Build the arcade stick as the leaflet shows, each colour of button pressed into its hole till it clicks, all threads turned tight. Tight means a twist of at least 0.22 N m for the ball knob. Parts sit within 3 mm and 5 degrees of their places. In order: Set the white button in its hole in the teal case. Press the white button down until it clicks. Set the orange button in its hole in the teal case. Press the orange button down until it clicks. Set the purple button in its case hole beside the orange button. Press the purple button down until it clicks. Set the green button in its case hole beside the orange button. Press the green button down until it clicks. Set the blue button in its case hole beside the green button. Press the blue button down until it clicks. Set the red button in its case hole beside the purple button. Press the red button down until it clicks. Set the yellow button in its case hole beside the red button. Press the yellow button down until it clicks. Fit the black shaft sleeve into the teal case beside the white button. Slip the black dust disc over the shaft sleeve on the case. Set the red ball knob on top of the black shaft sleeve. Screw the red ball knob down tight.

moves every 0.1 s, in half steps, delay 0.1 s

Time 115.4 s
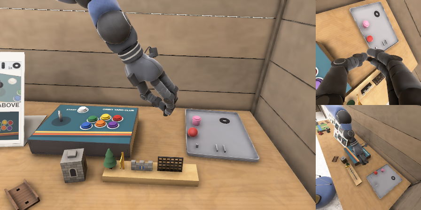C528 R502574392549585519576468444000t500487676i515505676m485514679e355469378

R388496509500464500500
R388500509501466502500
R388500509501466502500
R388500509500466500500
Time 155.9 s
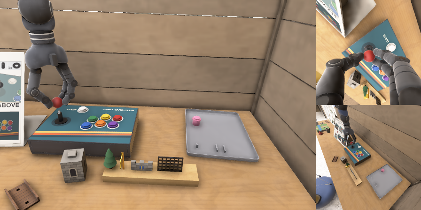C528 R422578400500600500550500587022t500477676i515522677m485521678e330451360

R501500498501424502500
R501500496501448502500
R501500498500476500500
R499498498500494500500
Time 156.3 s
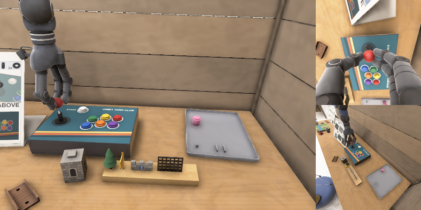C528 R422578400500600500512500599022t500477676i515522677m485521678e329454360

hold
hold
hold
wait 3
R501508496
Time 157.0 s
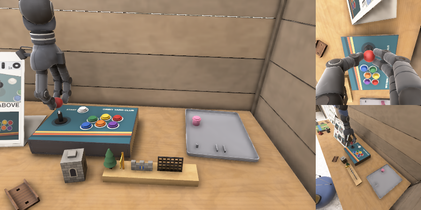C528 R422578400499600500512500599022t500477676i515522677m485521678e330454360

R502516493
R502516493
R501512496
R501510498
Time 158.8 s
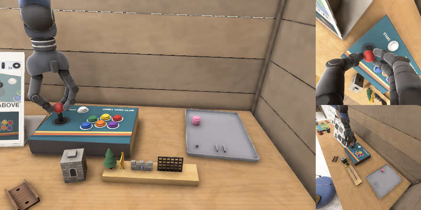C528 R422583400500600500583500556022t500476676i515522677m485521677e332449362

R499502498500598500500e514472506
R501502498500598500500t500513496i500490497m500490497
R501502498500598500500
R501502498500598500500i500491497e519472507
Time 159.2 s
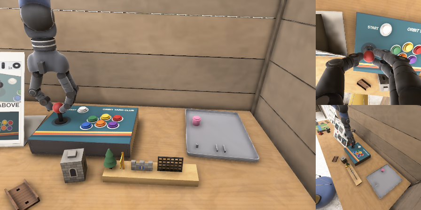C528 R422583400500600500599500487022t500476676i515521677m485521677e335443363

R501502498500598500500
R501502498500598500500e521466507
R503502497498600501500
R503502495498602501500
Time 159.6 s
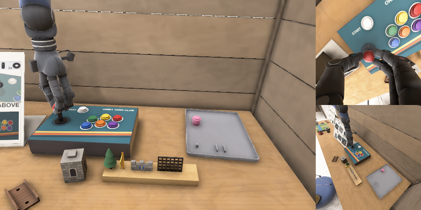C528 R422583400500600500566500425022t500476676i515521677m485520677e340435364

R503502495499604498500e524466506
R503502495499602498500t500512496i500493498m500492498
R503502495500602500500
R503502495500602500500
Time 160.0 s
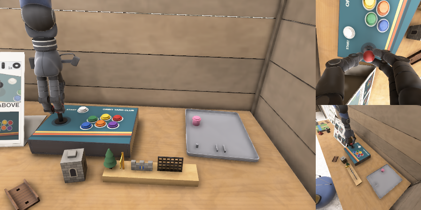C528 R422583400500600500496500400022t500476676i515521677m485520678e345428366

R503502495498602501500e529468508
R502502493498604499500
R502504493498602499500e533468507
R502502493500602500500
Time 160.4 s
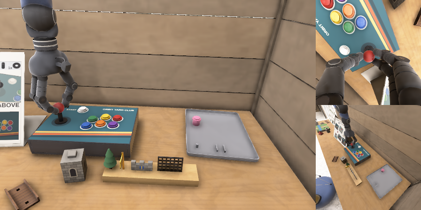C528 R422583400500600500429500430022t500476676i515521677m485521678e351421367

R502502493500602500500i500493498
R502504491500604500500e538470508
R502504491498604501500e540468507
R502504491498602501500e540470507
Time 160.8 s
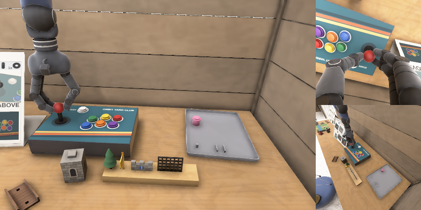C528 R423583400500600500400500498022t500476676i515521677m485521678e359413368

R500504492498602499500e539472506
R500504492498602499500
R500504492500598500500
R498504492500582500500
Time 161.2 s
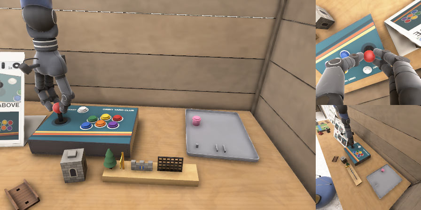C528 R423583400500600500425500566022t500477676i515522677m485522678e367407368

R498504494500560500500
R498504494498530501500
hold
R500504494500500500500
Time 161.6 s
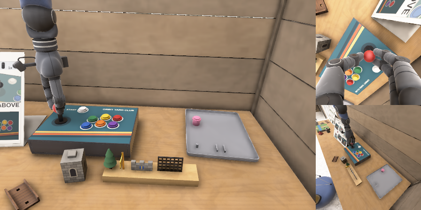C528 R423583400500600500446500584022t500477676i515522677m485522678e370405369

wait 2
R499504496t500506498i500494499m500494498
Rt500501500i500499500m500498500
Rt500499500i500501500m500501500
Rt500498500i500502500m500502500
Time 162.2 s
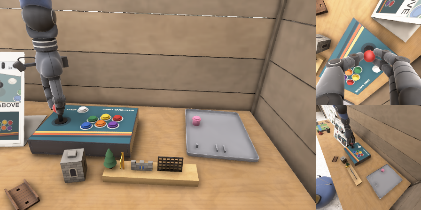C528 R423583400500600500446500584024t500476676i515523678m485523678e370404369

Rt500497500i500503500m500503500
Rt500496500i500504500m500504500
hold
R499500498500492500500i500501500m500503500
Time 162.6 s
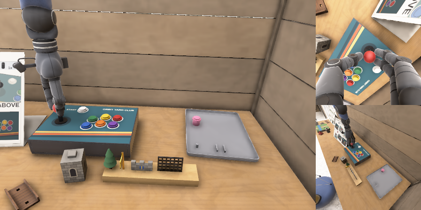C528 R423583400500600500445500584032t500472676i515527678m485527678e370405369

R500500500500458500500t500499500i500501500
R502500499500420500500t500499500e471524500
R501498498500402500500t500499500
R501500498502398499500t500499500
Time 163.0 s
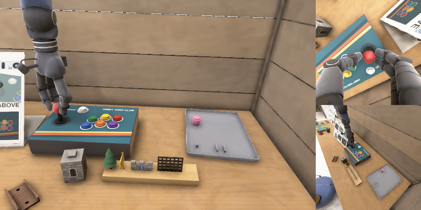C528 R423583400500600499413500549035t500471676i515528678m485529678e365409368

R500500500502398499500
R501500498500398500500e466534499
R499500498500398500500
R499500498500398500500
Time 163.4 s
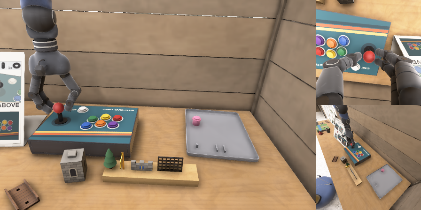C528 R423583400500600500403500476036t500470676i515528678m485529678e356416367

R498500499501396502500
R500500500501396502500e473534499
R500500500502398499500
R499498498502398499500
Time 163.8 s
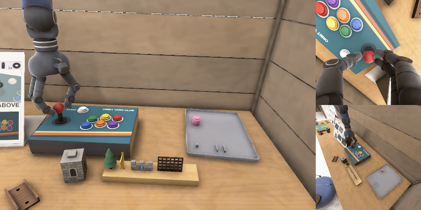C528 R423583401500600500447500415036t500470676i515528678m485529678e349424366

R497498497500398500500e476532496
R499500498500398500500
R499500498501398502500
R499500496501398502500
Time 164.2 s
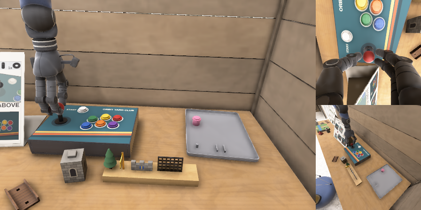C528 R422583400500600500519500402036t500470676i515528678m485529678e343431365

R499500496502400501500e481534497
R499500496502402499500
R499500498500402500500
R499500498500402500500e485534498
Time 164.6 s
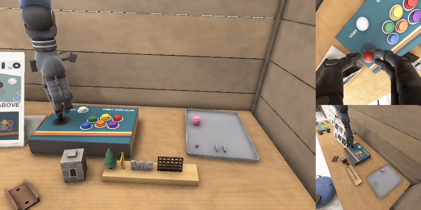C528 R422583400500600500580500440036t500470676i515528678m485529678e337439364

R499500496501402502500
R501500496500404500500
R499500496500404500500e489532497
R499500496502402499500
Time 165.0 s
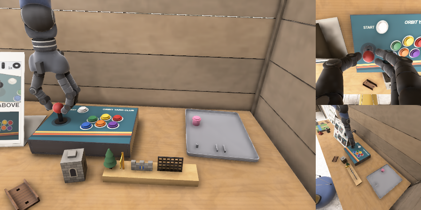C528 R422583400500600500600500508036t500470676i515528678m485529678e334445363

R501500496502402501500
R501500496501402502500e489532499
R501500498500402500500
R499500498500402500500e496528499
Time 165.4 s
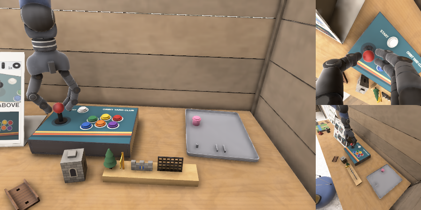C528 R422583400500600500570500572036t500470676i515528678m485529678e331452362

R501500496500402500500t500502500i500498500m500497500
R501498496500414500500t500505500i500496500m500495500
R501500498500430500500i500496500m500495500
R501500498500456500500t500505500i500496500m500495500
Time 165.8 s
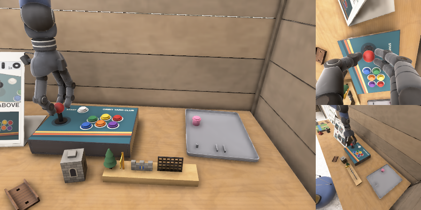C528 R422583400500600500514500599029t500474677i515525678m485525678e329458361

Rt500499500i500496500m500496500
Rt500504499i500498500m500497499
R499500498500504500500t500511496i500494498m500494497
R499500498500532500500t500517494i500490496m500489496e510484506
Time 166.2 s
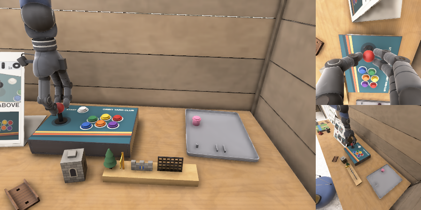C528 R422583400500600500507500600024t500475676i515522678m485522678e329459361

R499500498500570500500
R499498498500594500500t500516495i500490497m500489497
R499498498502600499500t500516494e512470505
R499498498502598499500
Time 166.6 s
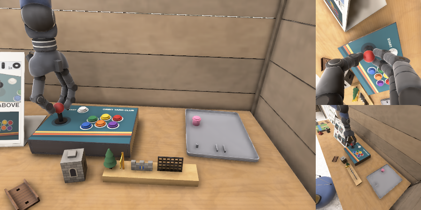C528 R422583400500600500563500578022t500476676i515521677m485521678e331453362

R499498498500598500500t500515495i500491497
R500500500500600500500e514470506
R500500500500598500500t500514495i500492497m500491497
R502500499500598500500t500513495
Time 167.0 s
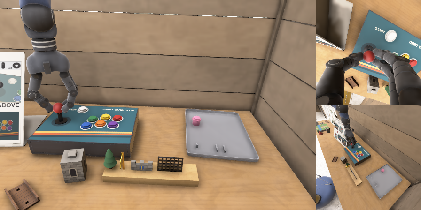C528 R422583400500600500599500517022t500476676i515521677m485521678e334446363

R502500499500598500500e519466507
R501500498500598500500i500493498
R501500498500598500500
R501500498499598498500e518470505
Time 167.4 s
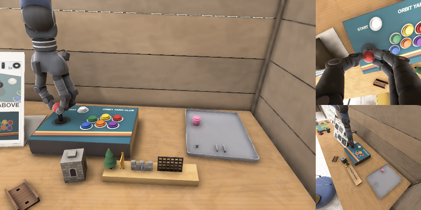C528 R422583400499600500585500448022t500476676i515521677m485521678e338439364

R501500498499598498500
R501500498500598500500
R503500497500598500500e525468507
R503500497500600500500
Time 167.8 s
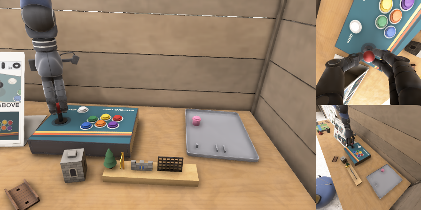C528 R422583400500600500529500404022t500476676i515521677m485521678e342432365

R503500495500602500500
R503500495500602500500e529466506
R503500495499602498500t500514495i500492497
R503500495498602499500e533464507
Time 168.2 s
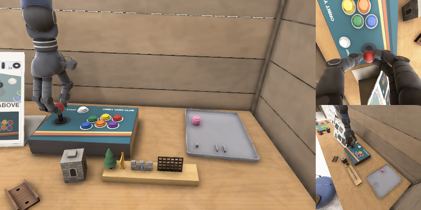C528 R422583401500600500456500410022t500476676i515521677m485521678e348425366

R503500495498604501500
R502500493500602500500
R502500493500602500500
R500500494500604500500e537468506
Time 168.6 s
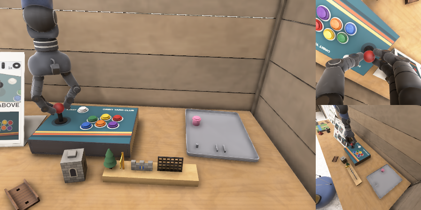C528 R423583400500600500407500464022t500477676i515522677m485521678e355417367

R500500494500604500500
R500500494498602499500i500490497m500489496e539468506
R498500494498602499500
R498500494500604500500
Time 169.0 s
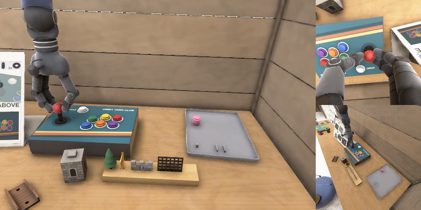C528 R423583400500600500408500539022t500477676i515522677m485522677e363410368

R498500494500594500500t500507498i500495499m500494499
R498500494500578500500t500501500i500500501m500500501e537478504
R499502496500552500500t500499500i500502500m500502500
R499502496500524500500t500497500i500503500m500502500
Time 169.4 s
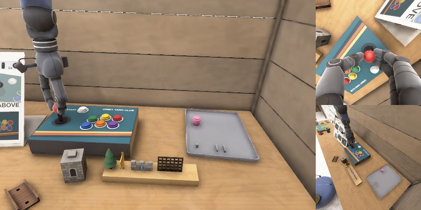C528 R423583400500600500443500582025t500476676i515524678m485524678e370405369

Rt500496499i500503499m500503499
Rt500497500i500503500
Rm500502500
R499498498500478500500t500499500i500501500m500502500
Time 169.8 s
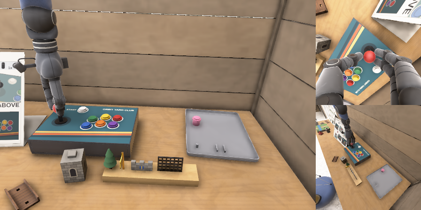C528 R423583400500600500445500584031t500472676i515527677m485526678e370405369

R500498500500438500500t500499500i500501500
R500500500500408500500t500498500m500502500
R501500498500396500500e462534498
R501500498502396499500t500499501i500501501
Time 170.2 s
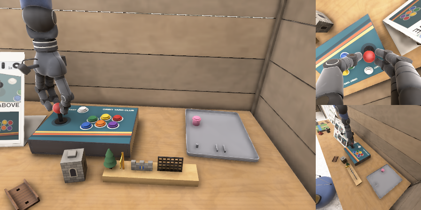C528 R423583400500600499408500540035t500471676i515527678m485528678e363410368

R501500498502398501500
R499500498500398500500
R500500500500398500500e466536499
R499500498500398500500
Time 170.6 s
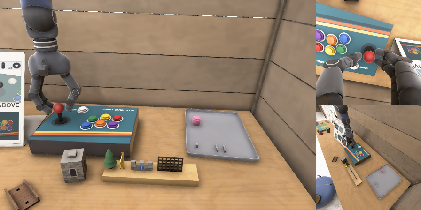C528 R423583400500600500406500466036t500470677i515529678m485529678e355417367

R501500498500398500500
R498500499501398502500e472536497
R498500499502396501500
R499500498502396501500e474534497
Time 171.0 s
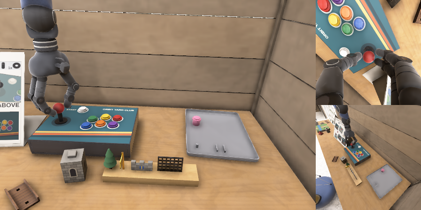C528 R422583400500600500455500411036t500470677i515528678m485529678e348425366

R499500498500398500500
R498500499500398500500
R499500498502398499500e474536495
R499500496502400501500
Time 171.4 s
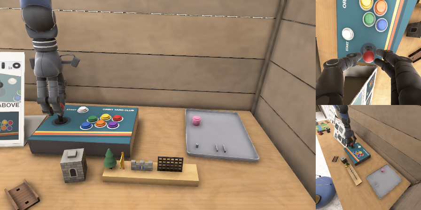C528 R422583400500600500528500404036t500470677i515528678m485529678e341433365

R499498496500402500500
R499500496500402500500e482534497
R499500498500402500500
R499500498501402502500
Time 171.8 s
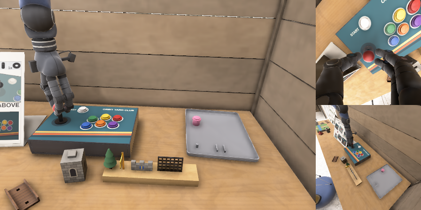C528 R422583400500600500585499447036t500470677i515528678m485529678e337440364

R499500496501402502500e489534499
R501500496500402500500
R501500496502402499500e486532496
R499500496502402499500
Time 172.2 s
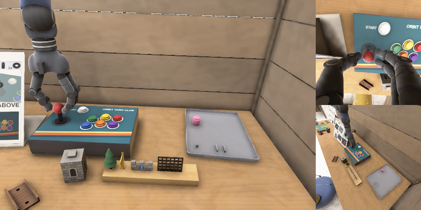C528 R422583400500600500599500516036t500470677i515528678m485529678e333447362

R501500496500402500500
R501500496500402500500e491530498
R499500498501402502500
R501500498500402500500
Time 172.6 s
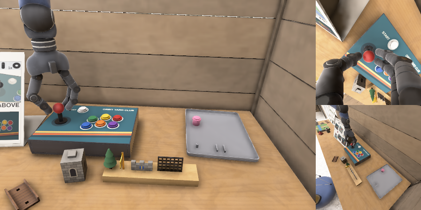C528 R422583400500600500563500578036t500470677i515528678m485529678e331453361

R501500496500408500500t500506500i500494500m500496501e498528499
R501500496500420500500
R501500498500442500500t500506500i500494500m500495500
R501498498500470500500t500502499i500498499m500499499
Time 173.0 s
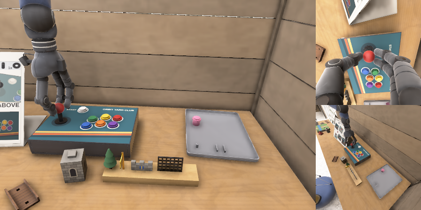C528 R422583400500600500510500599027t500474677i515523679m485525678e329458360

Rt500507497i500496498m500496498
Rt500512496i500492497m500493498
R499500498500516500500t500511496
R499498498500552500500t500513495i500491497m500493498
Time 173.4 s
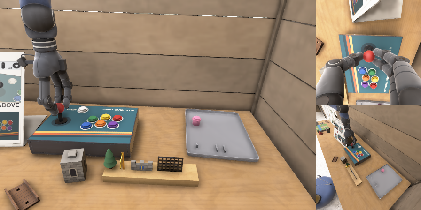C528 R422583399500600500510500599023t500476676i515522678m485522677e329459361

R500498500500584500500t500514495i500490497m500492498e512472507
R500500500500598500500t500515494i500489496m500491497
R500498500500600500500t500514495i500490497
R500498500500600500500e512468507
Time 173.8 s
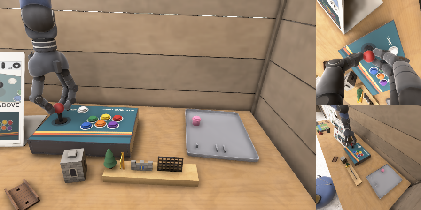C528 R422583400500600499569500573023t500476676i515521677m485522677e331453362

R499498498500600500500m500493498
R500498500502600499500e516464506
R499498498500598500500
R501500498500598500500
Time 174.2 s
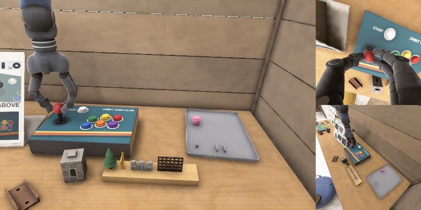C528 R422583400500600500600500508023t500476676i515521678m485522677e334446363

R502500499499598498500e516470506
R501498498499598498500t500513495i500492497
R501500498500598500500
R501500498500598500500e521468507
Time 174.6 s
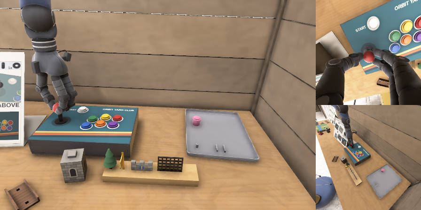C528 R422583400500600500580500440023t500476676i515521677m485522677e338439364

R503500497500598500500
R503500497500598500500i500491497m500492497
R503500495500600500500t500514495e525468507
R503500495499602498500
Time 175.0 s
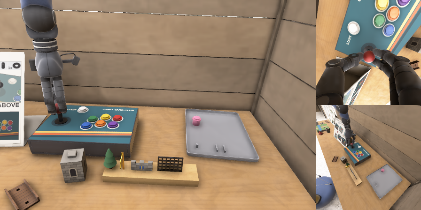C528 R422583401500600500520500402023t500476676i515521677m485521677e343432365

R503500495499602498500t500515495i500490497m500492497e529466506
R501500496500602500500
R503500495500602500500m500491497
R502500493498602501500
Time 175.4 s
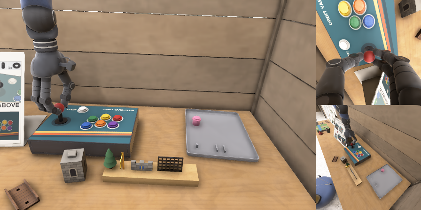C528 R423583401500600500448500415023t500477676i515521677m485522677e348424366

R502500493498602501500e536466509
R500500494500604500500
R500500494500604500500e537466506
R500500494498602501500t500513495i500490497
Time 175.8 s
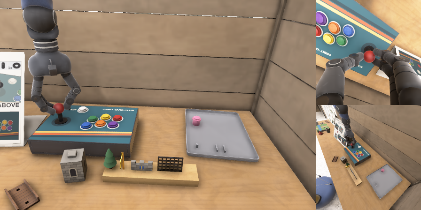C528 R423583400500600500403500474022t500477676i515522677m485522677e356417368

R500500494498602501500
R500500494499602498500e541468505
R498500494499602498500
R498500494500600500500t500509497i500492498m500493498
